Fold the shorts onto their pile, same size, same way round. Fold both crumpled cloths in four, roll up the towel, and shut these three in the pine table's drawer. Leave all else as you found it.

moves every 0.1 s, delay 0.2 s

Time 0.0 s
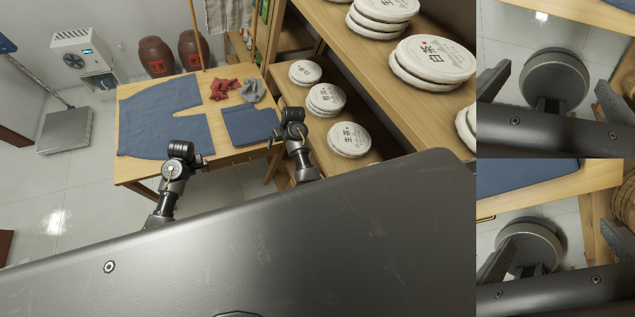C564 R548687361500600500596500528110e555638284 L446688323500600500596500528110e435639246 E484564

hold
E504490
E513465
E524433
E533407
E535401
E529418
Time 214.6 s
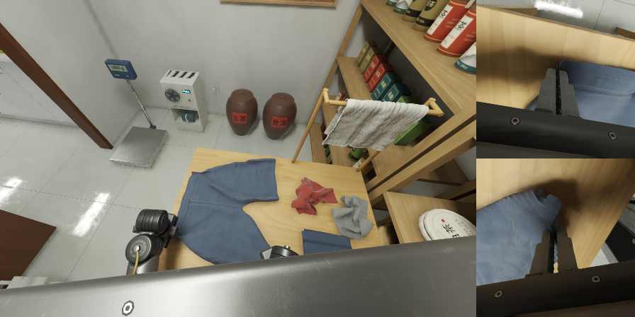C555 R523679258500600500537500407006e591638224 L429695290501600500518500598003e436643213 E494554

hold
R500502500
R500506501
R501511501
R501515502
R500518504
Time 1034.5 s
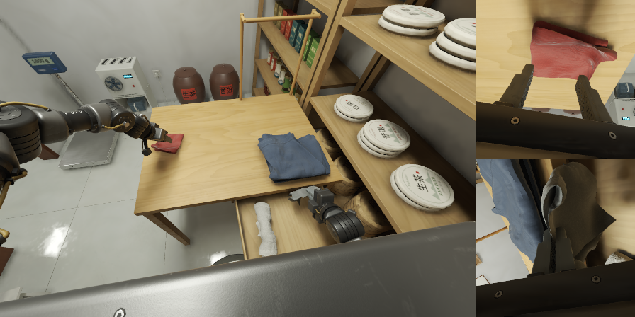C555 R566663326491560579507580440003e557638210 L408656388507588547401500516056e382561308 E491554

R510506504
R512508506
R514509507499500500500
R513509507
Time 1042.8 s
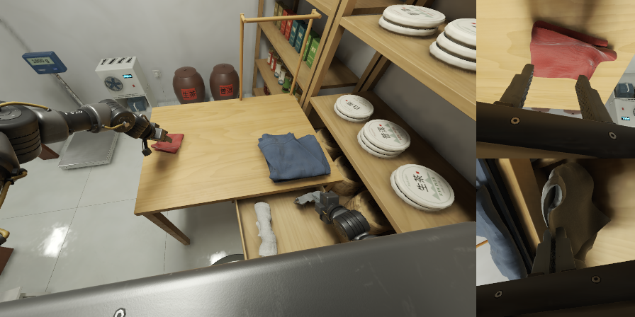C555 R577676328490566574509575434003e569639214 L408656388507588547401500516056e382561308 E491554

R500507501e495500499
R500507496
R501505494
R500503496
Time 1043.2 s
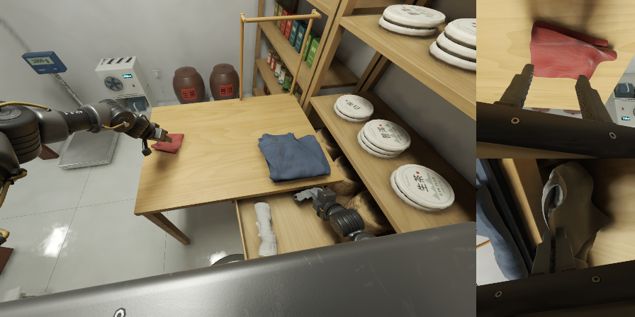C555 R577678332490563577509578437003e565640217 L408656388507588547401500516056e382561307 E491554

hold
hold
hold
hold
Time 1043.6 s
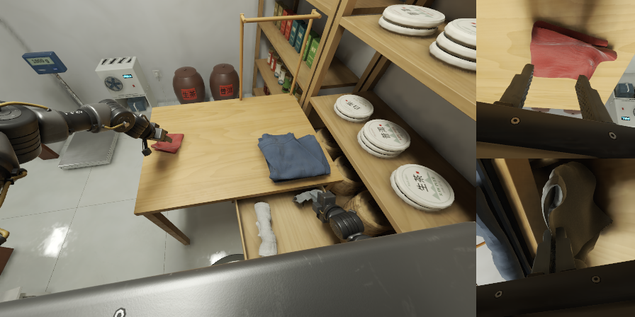C555 R577680330490563577509578437003e565640216 L408656388507588547401500516056e382561308 E491554

hold
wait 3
R501501498
R501502497
R501504495499500500500
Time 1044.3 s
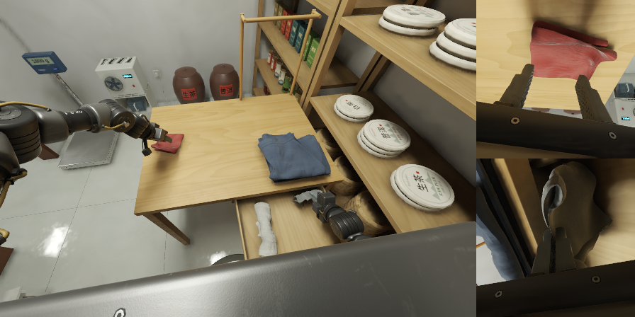C555 R577680330490563577509577437003e565640216 L408656388507588547401500516056e382561308 E491554

R501504494
R501505491498501500500
R502505489498501500500
R502505488497500500500
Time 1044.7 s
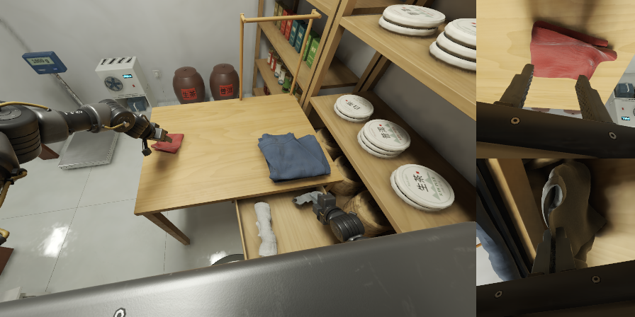C555 R577681329490564576509577437003e565639215 L408656388507588547401500516056e382561308 E491554

R502504488497500500500
R502503489497500500500
R501502490498500500500
R501501493498500500500
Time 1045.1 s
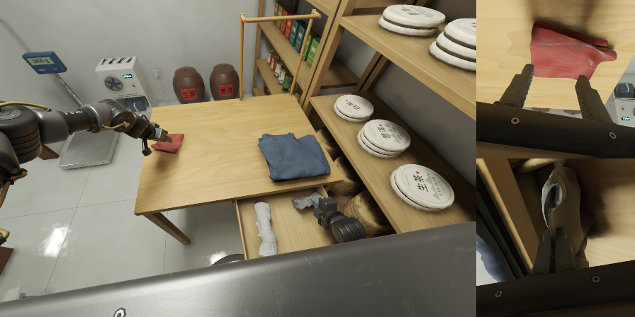C555 R578683324490567574508574434003e565638211 L408656388507588547401500516056e382561308 E491554

R501501495
hold
hold
hold
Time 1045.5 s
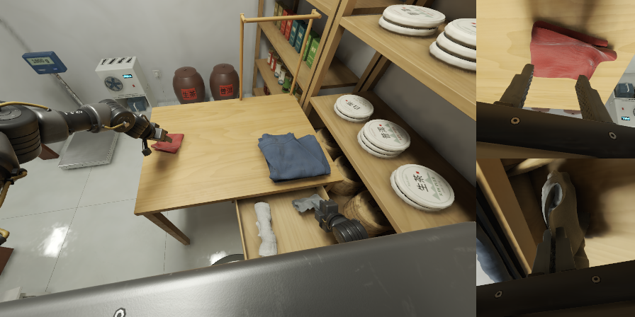C555 R578683322490568573508573433003e566637210 L408656388507588547401500516056e382561308 E491554

hold
R500500499
R500500498499500499500
R500501496
R501501493498499499500
R502502490497499500500
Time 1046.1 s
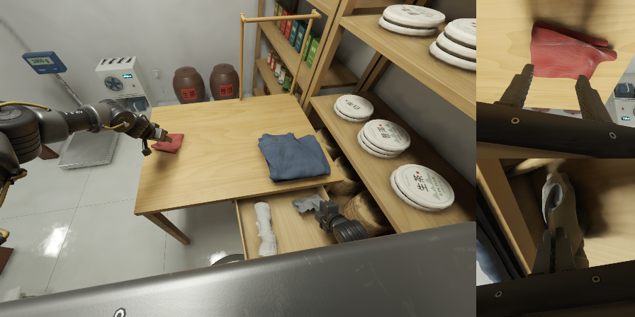C555 R578683321491568572509573432003e566637210 L408656388507588547401500516056e382561308 E491554

R503502487497499500500
R502503485496499499500
R502503483495499499500
R502503483494499499500
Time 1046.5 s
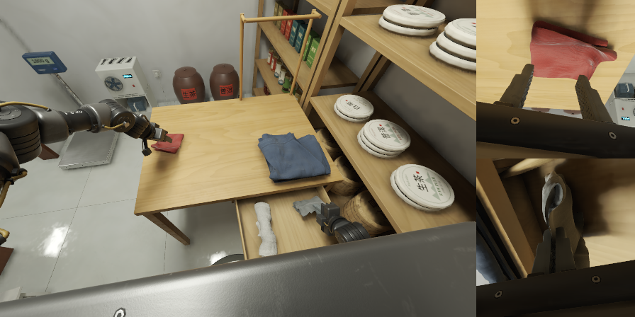C555 R579684317490571570510571430003e567636208 L408656388507588547401500516056e382561308 E491554

R503503484494499499500
R503503483493499499500
R502503485493500499500
R502503487493500499500
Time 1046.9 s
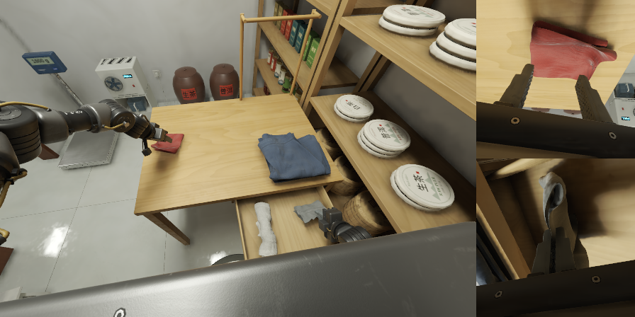C555 R580685311490576565512565425003e570634204 L408656388508588547401500516056e382561308 E491554

R501502491495500499500
R501501494
R500501496498500500500
hold
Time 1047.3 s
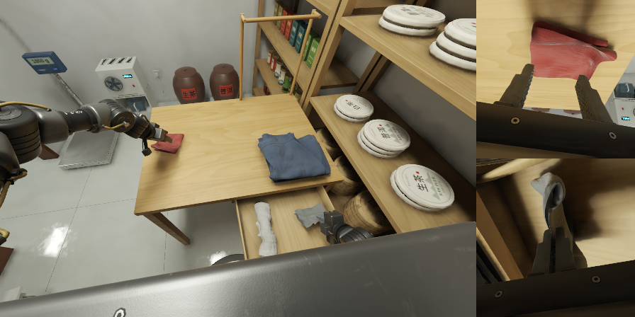C555 R580686306491581559513559420003e573633202 L408656388507588547401500516056e382561308 E491554

hold
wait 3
R501500499499500500500
R501501497498500500500
R501501495496500499500
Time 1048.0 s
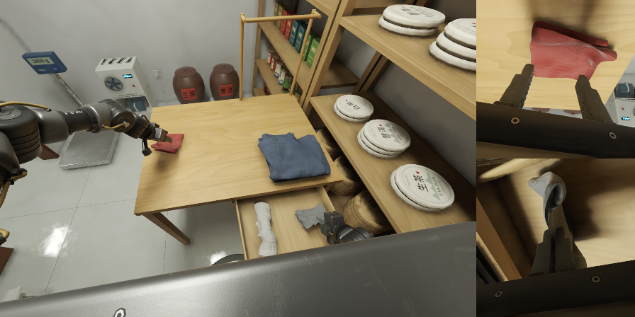C555 R580686306491581558513558420003e573633202 L408656388507588547401500516056e382561308 E491554

R501502493495500499500
R501502493495500499500
R501503492495500499500
R501503492494500499500
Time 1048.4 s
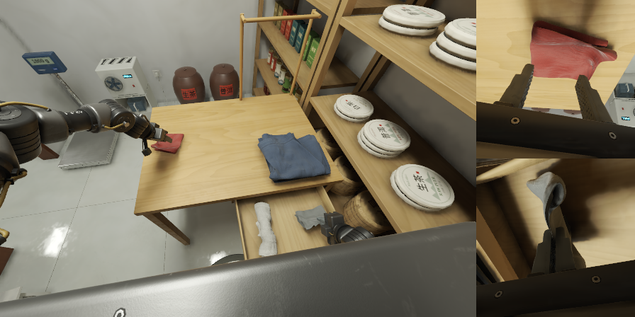C555 R581687304492584554513555417003e575633203 L408656388507588547401500516056e382561308 E491554

R501503492494500499500
R502503493494500500500
R501504493494500500500
R501504493494500500500
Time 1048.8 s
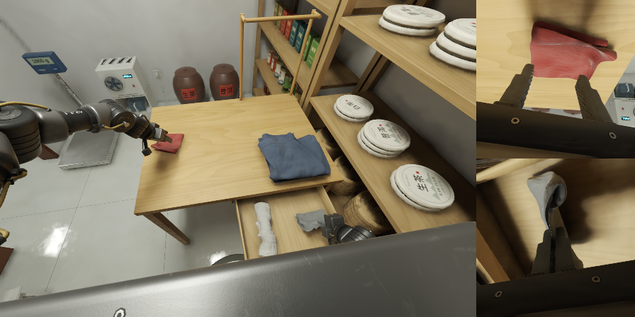C555 R581688301493587549513549414003e578632203 L408656388507588547401500516056e382561308 E491554

R501504493495500499500
R501505493495500499500
R500505494495500499500
R501505495495500500500
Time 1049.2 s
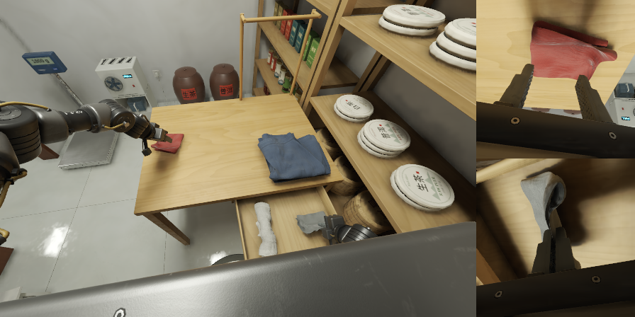C555 R582689299494590542513543411003e582632205 L408656388507588547401500516056e382561308 E491554

R501505495496500500500
R501505494496500500500
R501505494496500499500
R501505494496500499500
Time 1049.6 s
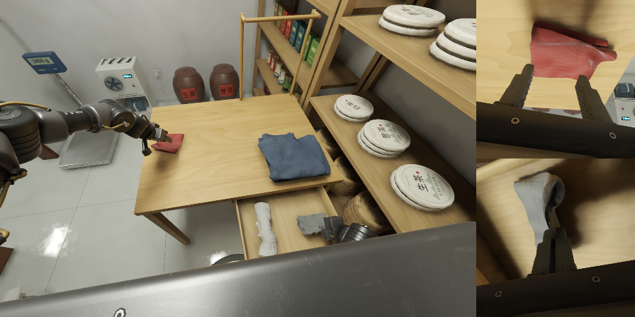C555 R582691297494593537514537408003e585632207 L408656388507588547401500516056e382561308 E491554

R501506495496500499500
R500506495496500499500
R500506495496500499500
R501506495496500500500
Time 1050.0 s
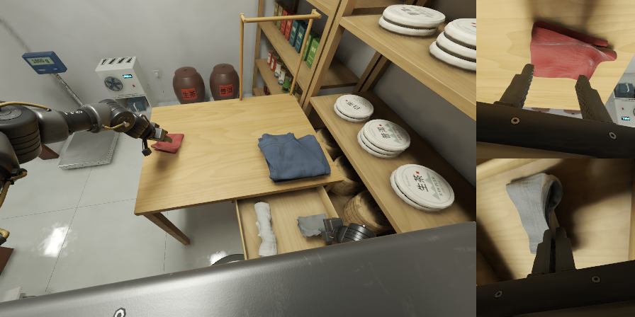C555 R582693295495594532514533407003e587632208 L408656388507588547401500516056e382561308 E491554

R501505495496500500500
R501505495496500500500
R501506495496500499500
R501506495496500499500
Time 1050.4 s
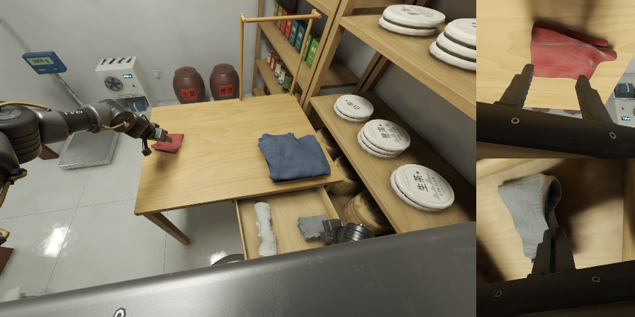C555 R583696293496596527514527405003e588633210 L408656388507588547401500516056e382561308 E491554

R500505496
R500503497498500500500
R500502498
hold
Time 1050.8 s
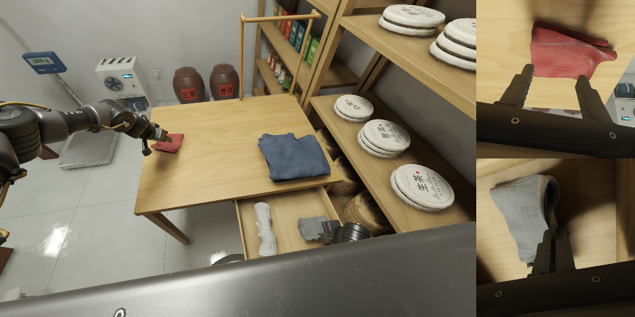C555 R583697291497597523514524404003e589633211 L408656388507588547401500516056e382561308 E491554

hold
R500500500500500500510
R500500499500500500505
R500500499499500500520
